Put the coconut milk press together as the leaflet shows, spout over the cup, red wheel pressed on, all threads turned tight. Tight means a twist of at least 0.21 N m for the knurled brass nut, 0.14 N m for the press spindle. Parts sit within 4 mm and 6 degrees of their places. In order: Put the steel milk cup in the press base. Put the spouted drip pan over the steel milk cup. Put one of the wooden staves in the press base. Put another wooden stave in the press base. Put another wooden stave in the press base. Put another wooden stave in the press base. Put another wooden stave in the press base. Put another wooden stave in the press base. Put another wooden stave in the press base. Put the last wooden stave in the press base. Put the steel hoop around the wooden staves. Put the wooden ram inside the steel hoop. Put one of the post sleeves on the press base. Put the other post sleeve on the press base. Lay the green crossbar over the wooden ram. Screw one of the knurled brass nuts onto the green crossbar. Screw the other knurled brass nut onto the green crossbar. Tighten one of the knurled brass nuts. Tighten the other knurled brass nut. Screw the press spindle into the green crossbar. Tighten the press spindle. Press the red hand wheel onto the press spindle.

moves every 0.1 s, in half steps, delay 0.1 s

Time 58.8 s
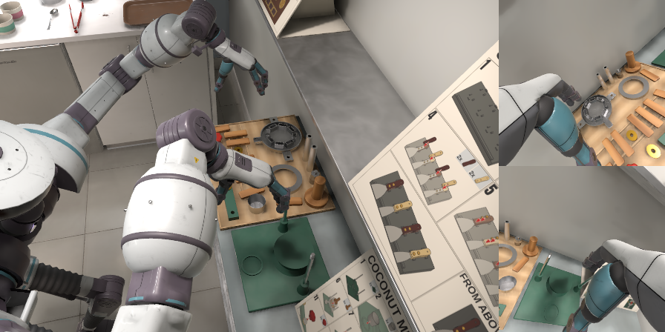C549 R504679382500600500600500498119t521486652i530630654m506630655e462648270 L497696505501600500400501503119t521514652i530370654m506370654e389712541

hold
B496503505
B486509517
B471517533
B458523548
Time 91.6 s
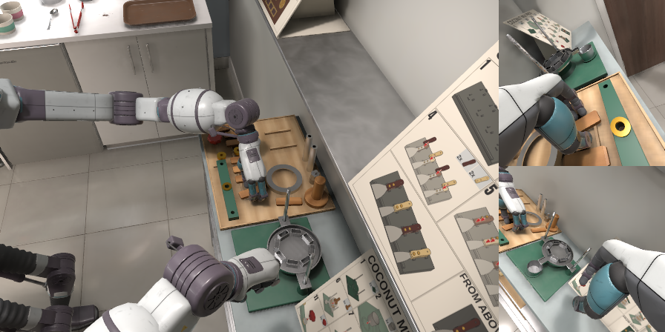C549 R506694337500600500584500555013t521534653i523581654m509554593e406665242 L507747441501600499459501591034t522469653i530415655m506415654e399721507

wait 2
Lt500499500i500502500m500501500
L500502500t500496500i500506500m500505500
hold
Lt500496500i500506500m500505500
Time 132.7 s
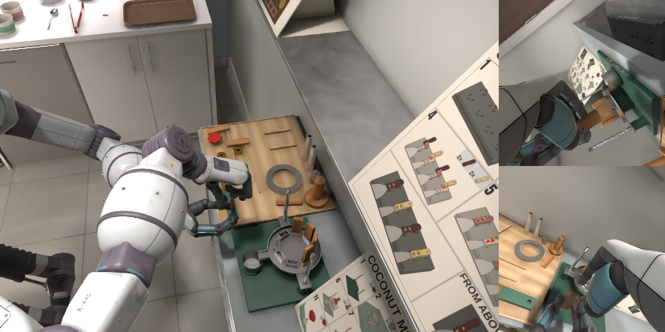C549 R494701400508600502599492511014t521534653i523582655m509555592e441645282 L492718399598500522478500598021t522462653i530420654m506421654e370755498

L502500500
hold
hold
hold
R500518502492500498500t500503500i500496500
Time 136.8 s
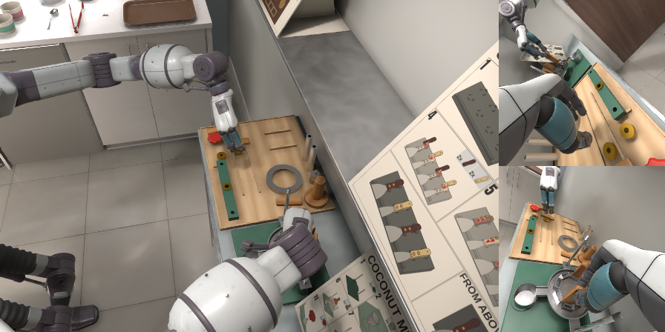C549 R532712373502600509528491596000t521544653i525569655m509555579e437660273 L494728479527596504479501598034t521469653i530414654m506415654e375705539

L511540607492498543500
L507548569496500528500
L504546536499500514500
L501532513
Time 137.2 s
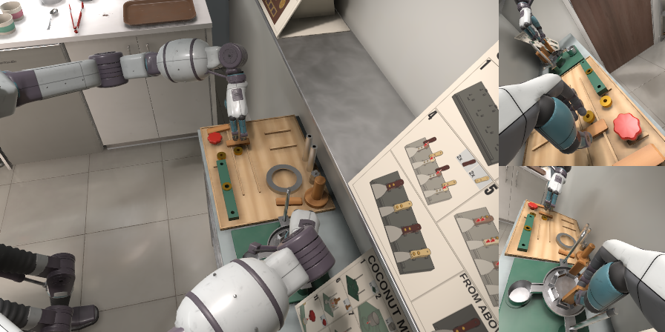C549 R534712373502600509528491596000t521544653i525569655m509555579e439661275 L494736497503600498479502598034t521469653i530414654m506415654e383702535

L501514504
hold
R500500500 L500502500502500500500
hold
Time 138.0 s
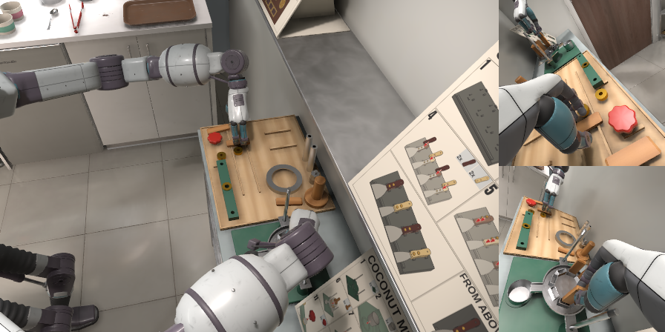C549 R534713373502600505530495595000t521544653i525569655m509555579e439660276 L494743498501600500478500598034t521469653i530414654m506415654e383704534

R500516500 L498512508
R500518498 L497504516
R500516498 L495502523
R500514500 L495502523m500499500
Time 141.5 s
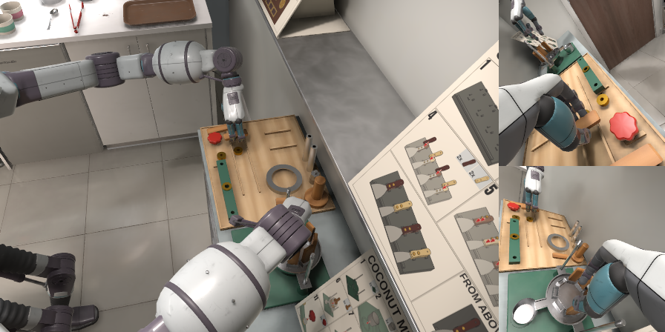C549 R527706378501600507551494586013t521534653i523582655m508554591e436655272 L492736494510599502479500598021t522463653i530421654m506422654e379704537

R435476543509552504500e476454478 L472458406507500461500
R437480545509552504500e485472486 L475460402507500459500
R435488543509554506500e495502493 L477468399508500457500
R430490546507556508500e508524502 L483472390508502453500
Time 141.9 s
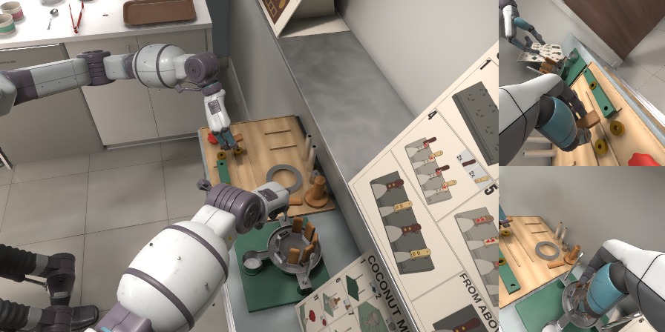C549 R513702387502599512578491562013t521534653i523582655m508554593e431646267 L488727475537592509478499598021t522463653i530421654m506422654e370705542

R428486548509560506500e515516514 L490478381510502447500
R430490546507558506500e521500525 L492490371511502443500
R439488542507552504500e525486536 L496490368511500439500
R454500533505540503500 L499494365512500437500e512594437
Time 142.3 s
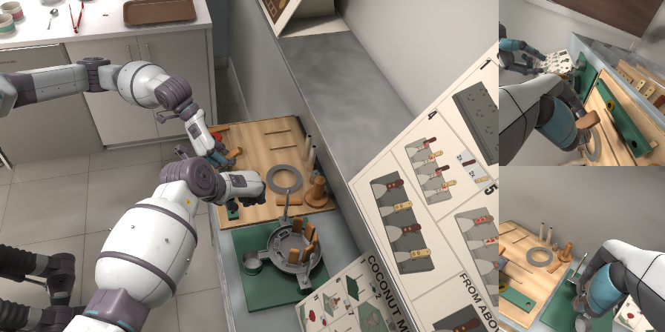C549 R499699396503598517596492526013t521534653i523582655m508554593e433649269 L488722451568572515478500598021t522463653i530421654m506422654e367712541

R471510522503526503500 L504498364512502435500e512614417
R486510509500514502500 L506498364514502436500e508626397
R495506503500504502500 L506498364514500438500e504628382
L506498372513500441500
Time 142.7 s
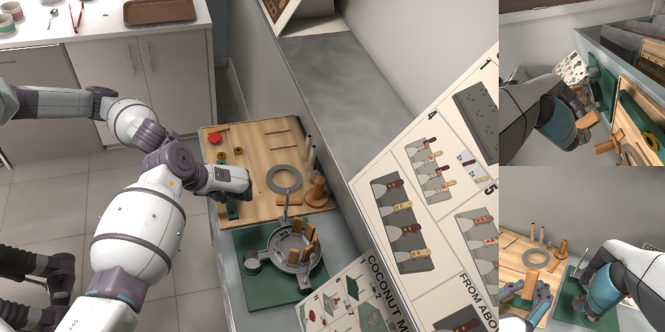C549 R493701400505598518599493509013t521534653i523582655m508554593e437648274 L489719424592535520479500598021t522463653i530421654m506422654e370732526

L506500382511500449500
L508504408508500463500
L508506434506498475500
L506504464503500486500
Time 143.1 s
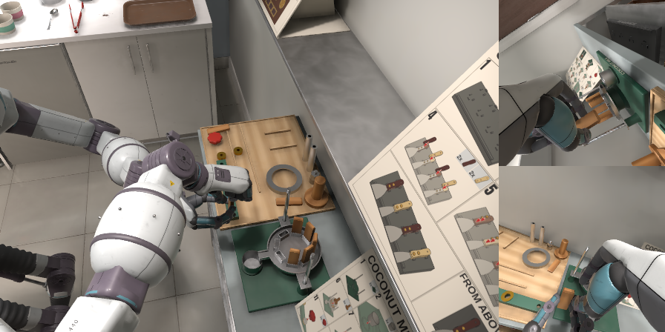C549 R493701400504598519599494510013t521534653i523582655m508554593e437648274 L491717403598504522478500598021t522463653i530421654m506422654e370753503

L503504486501500494500
hold
hold
hold
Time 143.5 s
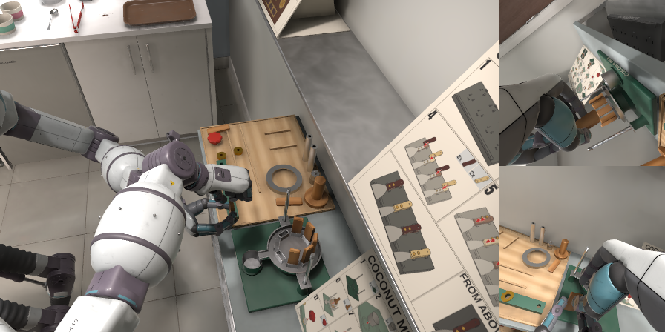C549 R493701400504598519599494510013t521534653i523582655m508554593e437648274 L491718400598500522478501598021t522463653i530421654m506422654e369756497

hold
R498514502494498499500t500503500i500496500
R495528503488496497500t500505500i500494500
R495532505490496498500i501494500
R497526503t500504500i501494500
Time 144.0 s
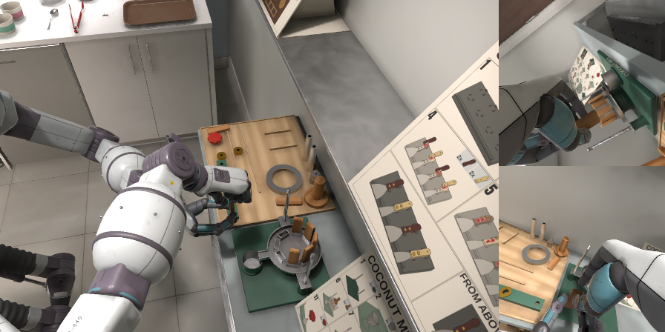C549 R493704400505599514599493512008t522538653i523578655m508554593e438648275 L491718400598500522478500598021t522463653i530421654m506422654e369756497

R500514500t500504500i501494500
R500506498t500504500i501494500
Rt500504500i501494500
Rt500504500i501494500
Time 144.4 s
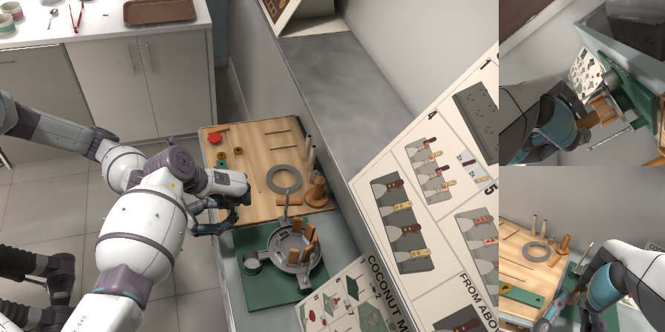C549 R493707400505599513599493512000t522542653i525571656m508554593e439649276 L491718400598500522478500598021t522463653i530421654m506422654e369756497

Rt500502500i500496499
Rt500506498i501492497m500500498
Rt501511496i502489495m500499496
Rt501514495i501491495 Lt500490498i499507498
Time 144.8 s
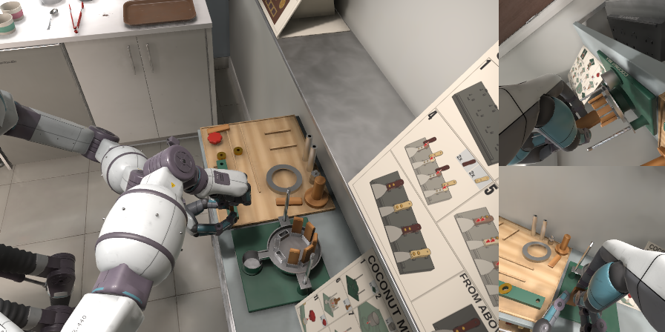C549 R493707401505599513599493512000t521541654i525567656m508554592e439649276 L491718400598500522478500598021t522463653i530420654m506422654e369756497

Rt501513496i501490495m500500496 Lt500493498i500505498m500503499
R500498500t501511497m500500496 L500498500t500497500i500502500m500501500
R500496500t501509498i502487496m500500496 Lt501500500i500499500m500500499
Rm500500496 L500498500t501500500i500499500m500499500
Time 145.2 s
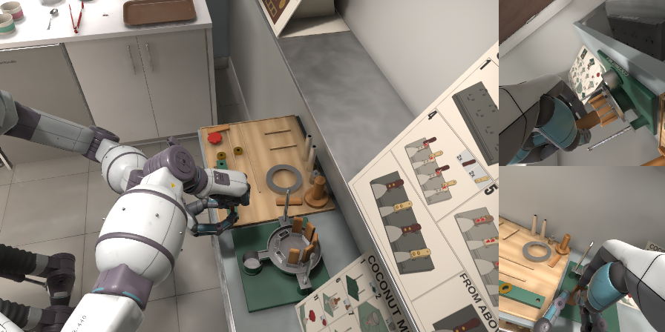C549 R493707400505599513599493512000t521545653i524569655m508553586e439649276 L491717400598500522478500598023t521464653i530420654m505421654e369756497

Lt501500500i500499500
Rt501510497m501500496 Lt500501500i500499500m500499500
R504500501 Lt500503500i500497500m500497500
R516502502500506500500m500501497 Lt500504499i500497500m500496500
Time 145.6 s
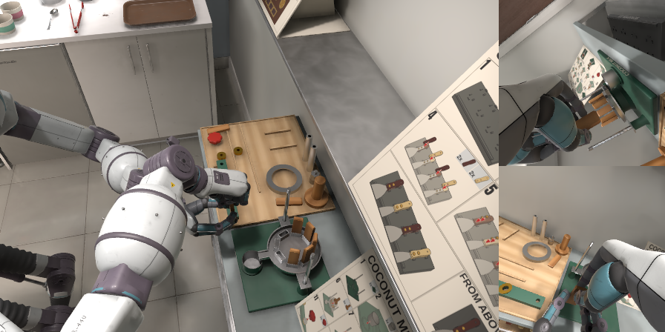C549 R493706400505599513599493512000t521544653i524569655m509554582e439649276 L492717400598500522478500598025t522465653i530418654m505420654e369756497

R529504500500512500500 L496500499t500503500m500496500
R532506495500526500500e515496524 L478502497
R534506487502540498500t502510497m500501499e517490533 L462504494500500502500i500499500
R534506483502554498500 L473502502497500512500t500501500
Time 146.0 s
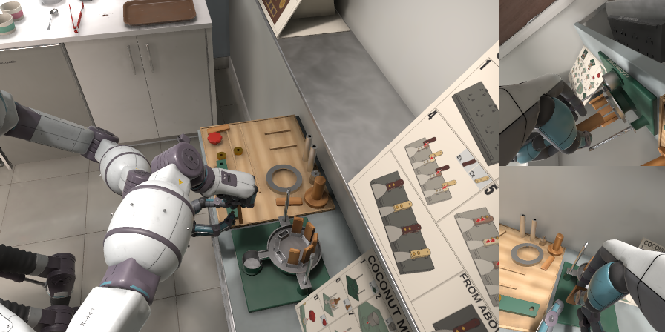C549 R498708400507599513600493500000t521544653i524569655m509555580e440649279 L489718399598500522478500598032t522469653i530416654m505415654e369757497

R540504478502564498500 L498496516495500523500
R544512477502570498500 L537502537491500539500
R548512476500572498500e533502565 L566502554488500553500
R548510476500572498500e532500569 L586500566488500565500
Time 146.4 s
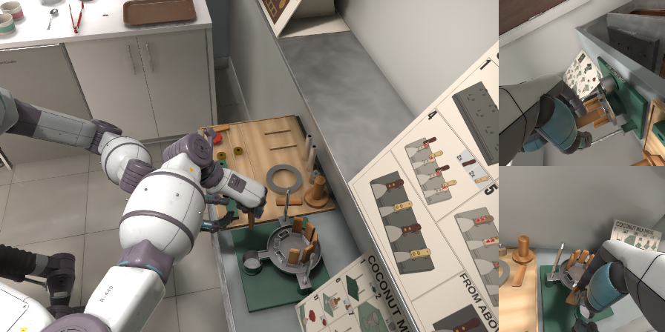C549 R507709395513598512590493456000t521544653i524569655m509555579e445650287 L490719403596519521478501598034t522469653i530415654m505415654e372752501

R546508477500570498500e528502566 L591498571484500572500
R539508480500564498500e527508565 L592496574484500574500
R538508484500556498500e522496560 L594500574484500574500
R542512495500540498500e517482555 L593512572484500572500
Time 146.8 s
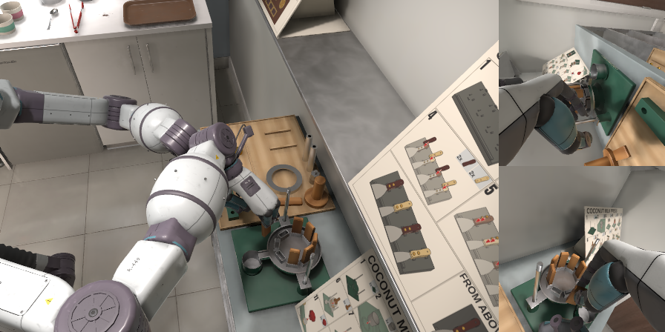C549 R516710391517598506561494421000t521544653i524569655m509555579e451650300 L508721418575564517478500597034t522469653i530415654m505415654e391729510

R550506507500526498500e515480554 L591512571482500570500
R546504514500514500500 L580518565484500562500
R535506516 L571524561488500555500
R530504515 L564528555489500549500
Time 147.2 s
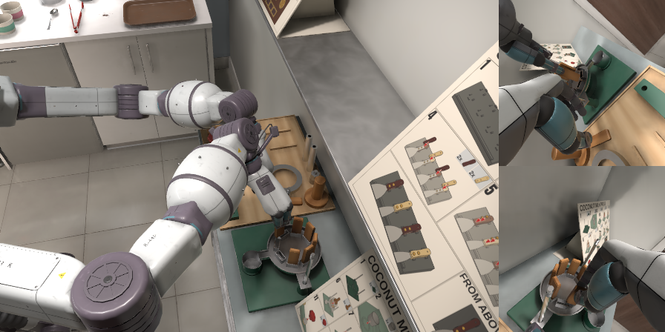C549 R525712392518598504546495412000t521544653i524569655m509555579e454648311 L524725432538592508478500598034t522469653i530415654m505415654e406712505

R519502508 L557528547490500543500
L548532541494498536500
L543534538495498532500
R498498500 L532538530497498522500
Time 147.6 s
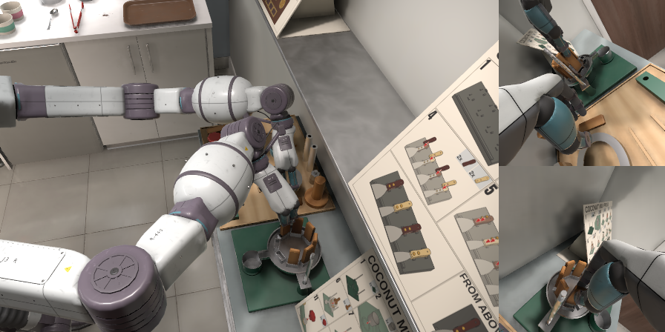C549 R528713394518598503546495412000t521544653i524569655m509555579e455649314 L533732441510600501479501598034t522469653i530415654m505415654e419701492

L518546518499500514500
L508540510
hold
L502502502502498498500
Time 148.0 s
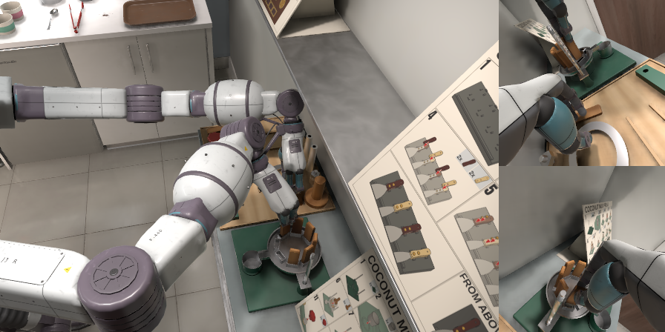C549 R528713394518598504546495412000t521544653i524569655m509555579e455649314 L536739444500600499479501598034t522469653i530415654m505415654e425694481

hold
hold
R500504500498500502500 L500516500
R502506500497500505500 L500530500
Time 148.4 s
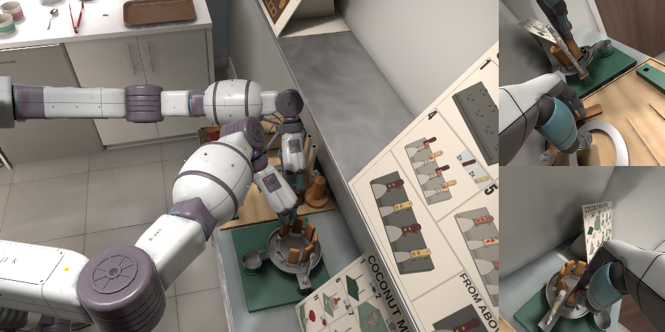C549 R528712394518598504546494412000t521544653i524569655m509555579e455649314 L536739444501600500478500598034t522469653i530415654m505415654e425694481

R502510500 L500534502
R502512500 L499522506
R500516500 L498514510
R500516500 L497508516
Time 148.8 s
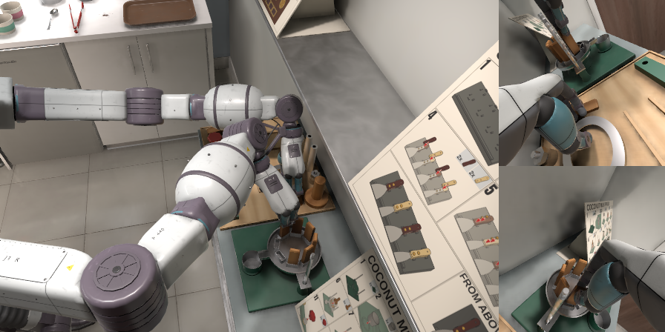C549 R528714394516599502547494412000t521544653i524569655m509555579e455650315 L536745445501600500478500598034t522469653i530415654m505415654e424697481

R500522500 L495506521
R502522500 L494506525
R502512500e500500500 L495504530m501500500
R500504500e498494498 L493502533
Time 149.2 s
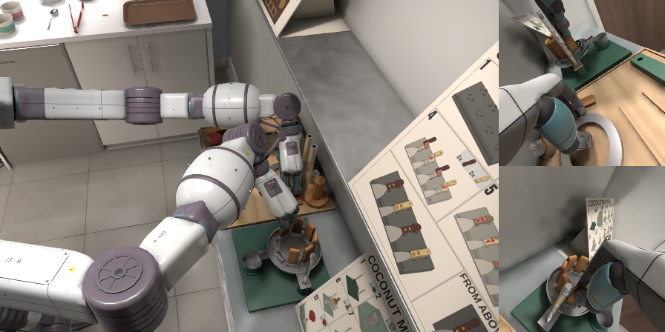C549 R528718394516599502547494412000t521544653i524569655m509555579e455652315 L535746449501600500478501598035t522469653i530414654m505414654e423698483

L493502533
L494502527
L498502520m500501500
L497502514
